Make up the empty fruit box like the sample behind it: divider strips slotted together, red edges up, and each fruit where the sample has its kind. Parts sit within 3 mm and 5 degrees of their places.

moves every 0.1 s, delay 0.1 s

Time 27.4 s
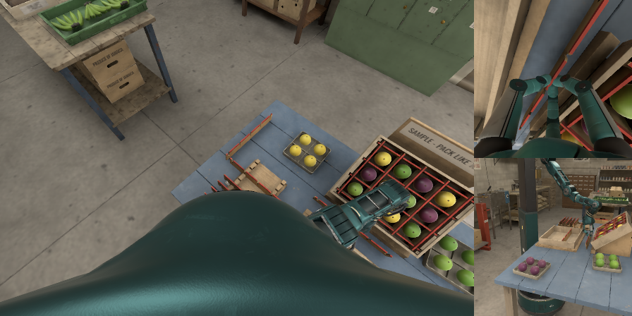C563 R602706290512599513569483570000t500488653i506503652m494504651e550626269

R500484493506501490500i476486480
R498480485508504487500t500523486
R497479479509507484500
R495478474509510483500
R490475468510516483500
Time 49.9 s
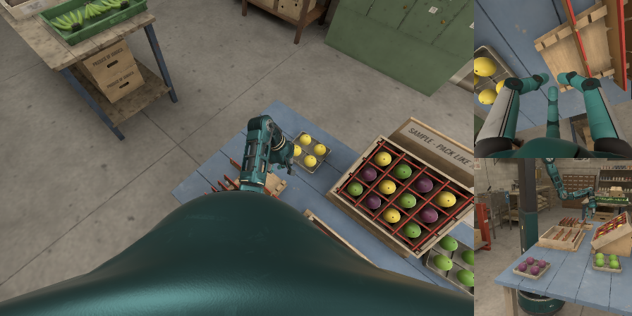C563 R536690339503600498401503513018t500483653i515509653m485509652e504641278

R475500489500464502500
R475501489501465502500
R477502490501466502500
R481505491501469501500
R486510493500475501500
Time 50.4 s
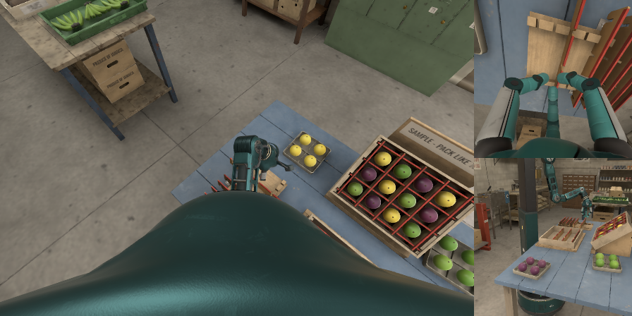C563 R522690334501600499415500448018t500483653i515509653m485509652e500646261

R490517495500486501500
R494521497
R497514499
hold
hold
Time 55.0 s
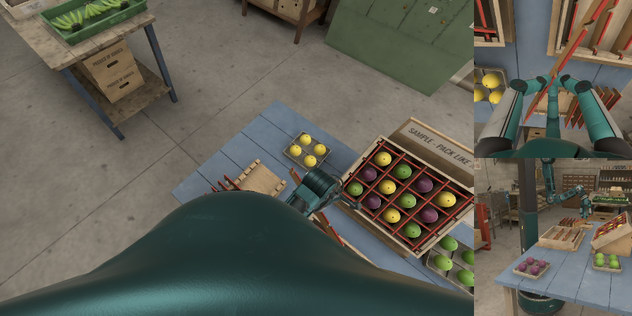C563 R564681302500600500409500458000t500489653i506503651m494503652e504647251

hold
B498500502
Rm523485480 B491500507
B481500513
Rm523485481 B470500514
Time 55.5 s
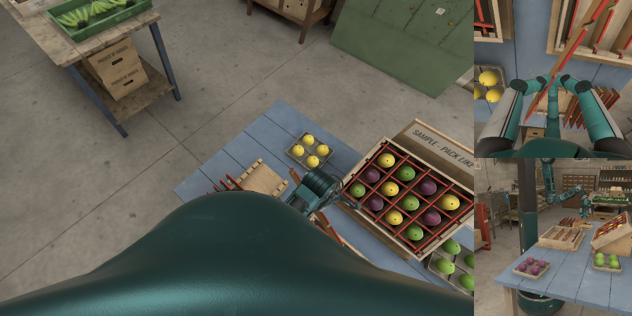C563 R564682301500600499409500458000t500489653i506503651m494503652e504647251

B461500515
B453500522
B447500528
Rm523485481 B441500534
Rm523485481 B437500539
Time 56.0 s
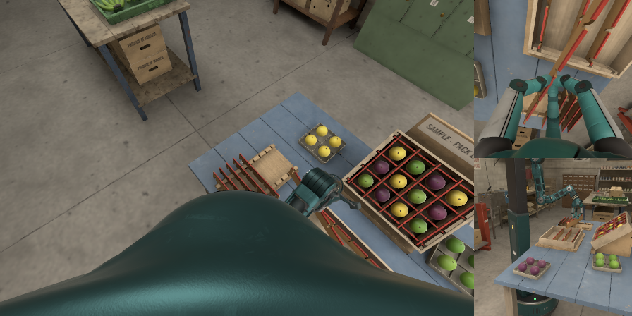C563 R564681302500600500409500458000t500489653i506503651m494503652e505647254

R500499500m523485481 B435499543
Rm523485481 B434499546
Rm523485481 B434499546
Rm523485481 B436499546
R501501501m523485481 B439499545
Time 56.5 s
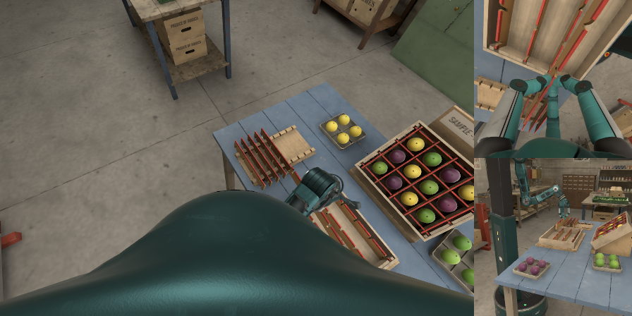C562 R564681302500600500409500458000t500489653i506503651m494503652e505647255

Rm522485481 B444499542
Rm522485481 B451499538
Rm522485481 B458500533
Rm522485481 B467500526
Rt499525485m522485482 B476500520
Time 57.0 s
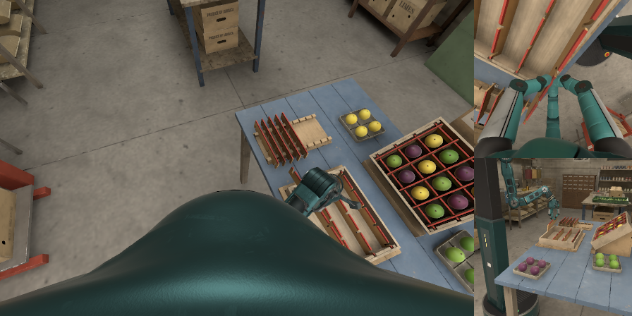C562 R564681303500600500409500458000t500489653i506503651m494503652e505647254

Rt499525485m522485482 B486501512
R501501502t499525484m522485482
Rt499525484i474486479m522485482
Rt499525484i474486479m522485482
Rt499525484i474486479m522485482
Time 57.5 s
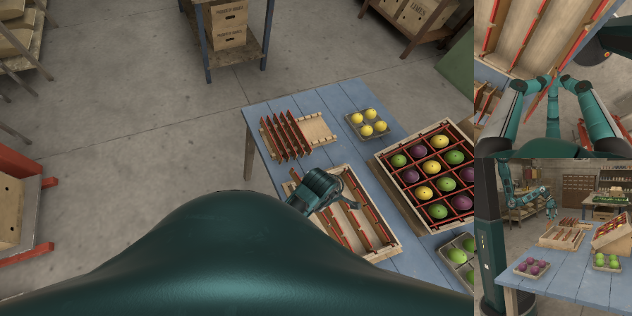C563 R564681302500600500409500458000t500489653i506503651m494503652e504647251

Rt499525484i474486479m522485482
Rt499525484i474486479m522485482
Rt499525484i474486479m522485482
Rt499525484i474486479m522485482
Rt499525484i474486479m522485482
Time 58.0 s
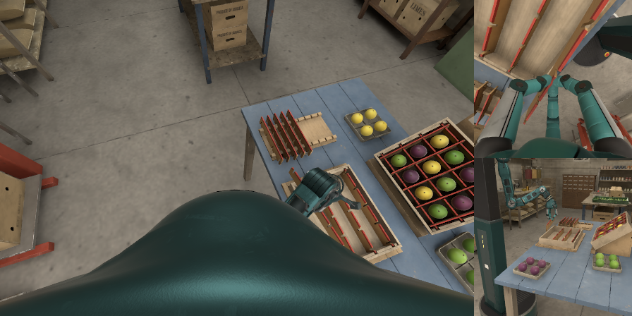C562 R564681302500600500409500458000t500489653i506503651m494503652e504647252

Rt499525484i474486479m522485482
R502502497500501500500t499525484i474486479m521485482 B500500500
R508508487500505500500t499525484i474486479m521485482
R512514480500507500500t499525484i474486479m521485482
R512514481500507500500t499525484i474486479m521485482
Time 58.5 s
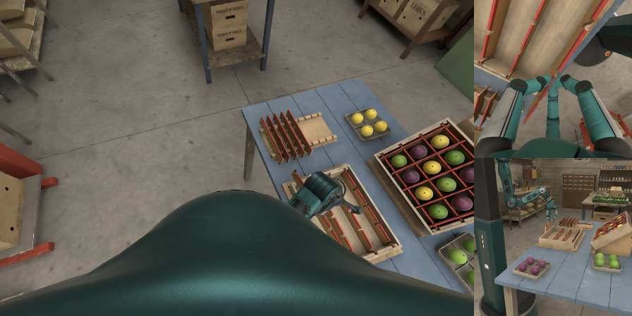C563 R567684298500600500407500463000t500489653i506503651m494503652e504648251

R510510486500506500500t499525484i474486479m521485483
R506507491t499525484i474486479m521485483
R503504495500502499500t499525484i474486479m521485483
R501501498t499525484i474486479m521485483
Rt499525484i474486479m521485483
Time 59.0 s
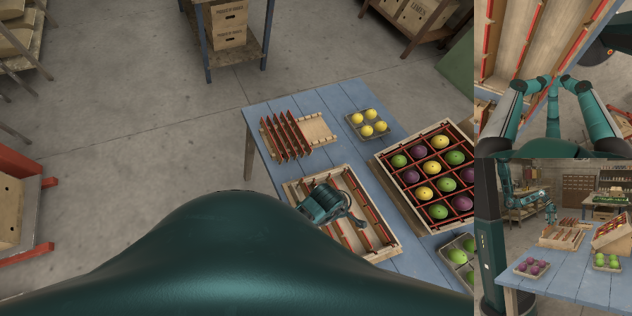C563 R570688292500600500405500470000t500489653i506503651m494503652e503648249

Rt499525484i474486479m521485483
Rt499525484i474486479m521485483
R500501501t499525484i474486479m521485483
R500505501500500499500t499525484i474486479m521485483
R499508500501500499500t499525484i474486479m521485483
R499508499501500499500t499525484i474486479m521484483
R500508498t499525484i474486479m521484483
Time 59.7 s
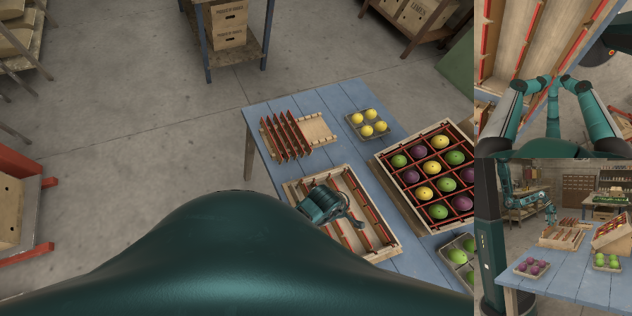C563 R570691293501600501405501470000t500489653i506503651m494503652e502648248

R500510499t499525484i474486479m521484483
R500512501499500499500t499525484i474486479m521484483
R500514501498500499500t499525484i474486479m521484483
R500515501t499525484i474486479m521484483
R500512500499500500500t499525484i474487479m521484483
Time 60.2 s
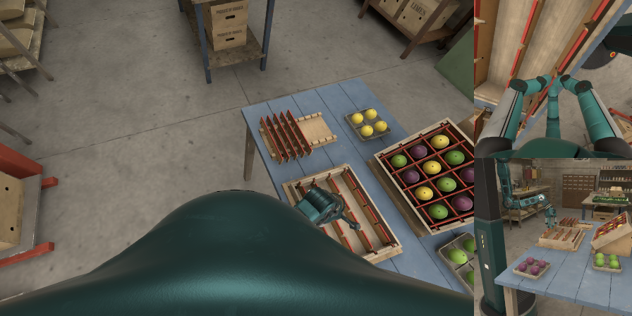C563 R570697293502600499405502470000t500489653i506503651m494503652e501648247

R500509500t499525484i474487479m521484483
Rt499525484i474487479m521484483
R500501500t499525484i474487479m521484483
Rt499525484i474487479m521484483
Rt499525484i474487479m521484483
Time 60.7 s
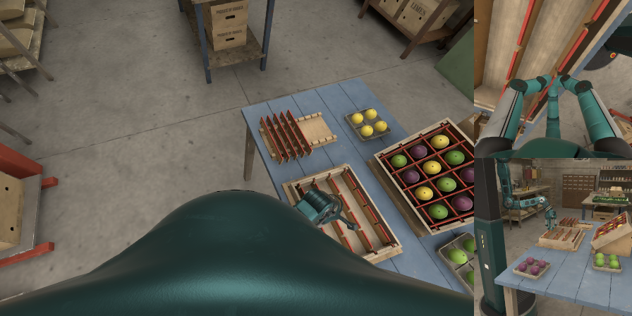C563 R570700293502600498405502470000t500489653i506503651m494503652e501648247

Rt499517490i482491488m514489490
Rt500504498i495498498m503497498
Rt500499500i501500500m499500500
Rt500499500i501501500m499501500
Rt500499499i502501499m499501499
Rt500499499m498501499
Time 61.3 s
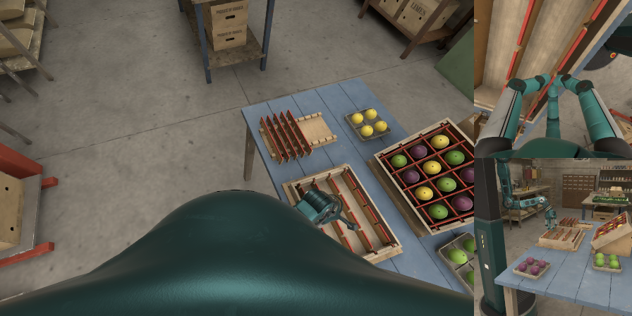C563 R570700293502600498405502470004t500486653i507504652m492504653e501648247

Rt500495499i507504500m493504500
Ri508505500m492505500
Rt500497500i506503501m494503501
Rt500501500
R500497500
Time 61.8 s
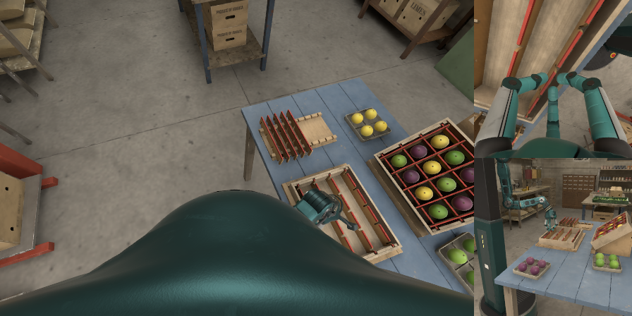C563 R570700293502600498405502470019t500481652i515508652m485509652e501648247

R501486501
R506477505m501500500
R519477513
R528482519
R527491519
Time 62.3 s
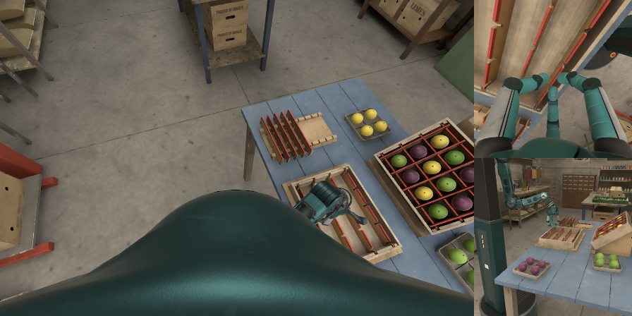C563 R576691297503600499405502470018t500483652i515509652m485509653e505647251

R520497514
R510499506
hold
hold
hold
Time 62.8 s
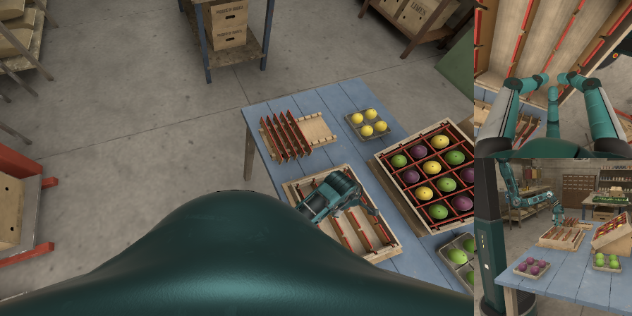C563 R583690301502600498405502470018t500483652i515509652m485509653e513646257

B502500502
B510500509
B524500522
R499501504 B539501534
B549502544
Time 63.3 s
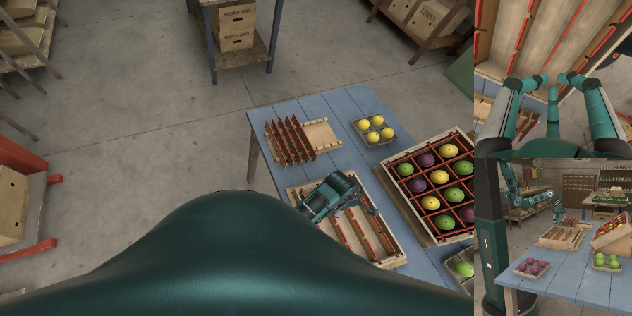C562 R583690302502600499405502470018t500483652i515509652m485509653e513646257

B555502550
B557502551
B554502549
B546502543
B535501532
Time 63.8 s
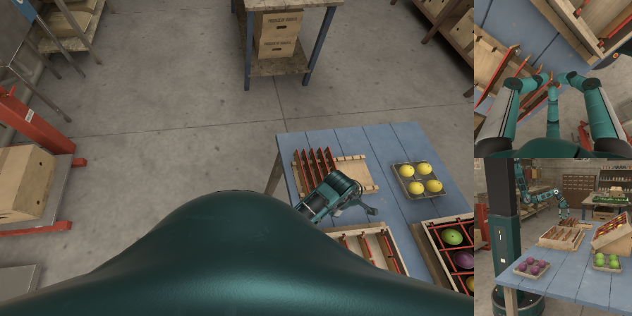C563 R583690301502600498405502470018t500483652i515509652m485509653e514646253

B521501518
R501499496
hold
hold
hold
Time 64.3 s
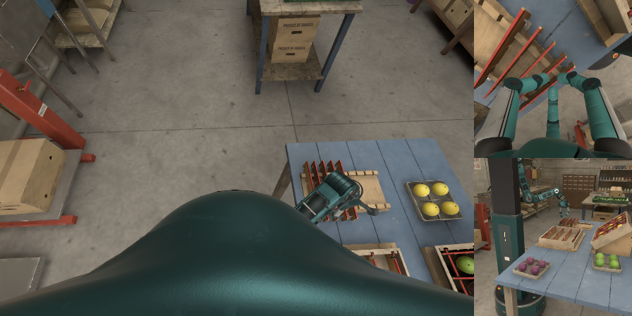C563 R583690301502600498405502470018t500483652i515509652m485509653e513646257

hold
hold
hold
hold
hold
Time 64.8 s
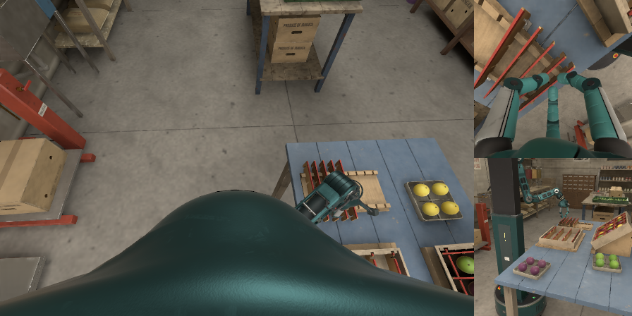C563 R583690301502600498405502470018t500483652i515509652m485509653e513646256

R512499509500504500500t500497500i503502500m497502500
R526500522501508501500
R539500534501511501500i502501500
R546501539501514501500
R543504537501514501500
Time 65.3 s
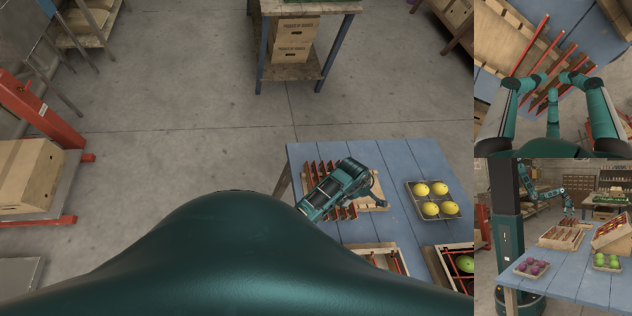C563 R596690311501600499401501483024t500480652i517510652m482510653e524641265

R535509529501512500500
R521516517501507499500
R508520508
R501514503
hold
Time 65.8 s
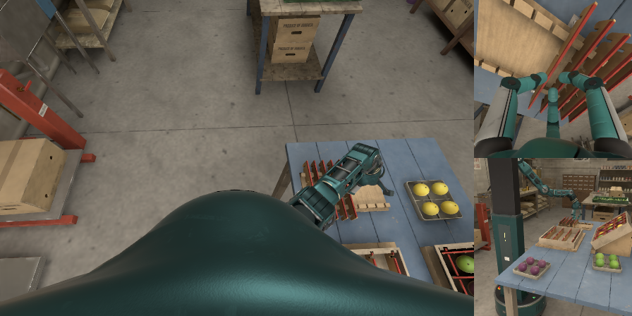C563 R609698322499600500400499497024t500480652i517510652m482510653e541627280

hold
hold
R500506500
R501513501
R501514501
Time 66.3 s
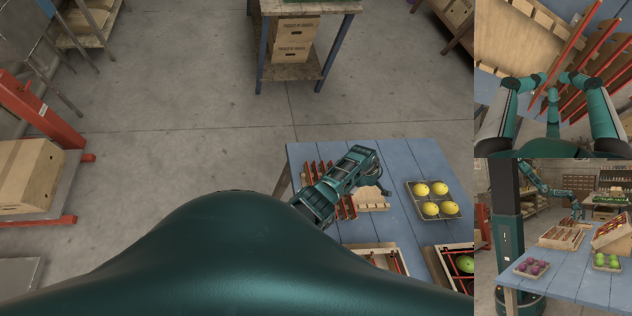C563 R609700322500600500400500497024t500480652i517510652m482510653e541627281

R500511501
R499507500
R500502500
hold
hold
Rt500503500i498499500m503498500
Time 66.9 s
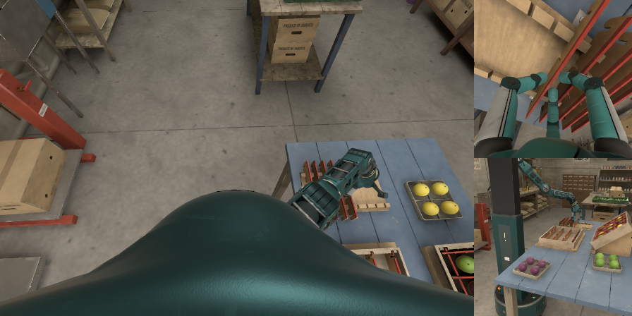C563 R609704323500600500400500497024t500480652i517510652m482510653e543625282

Rt500505500i496498500m505497500
hold
Rt500505500i496498500m505497500
Rt500505500i496498500m505497500
Rt500505500i496498500m505497500
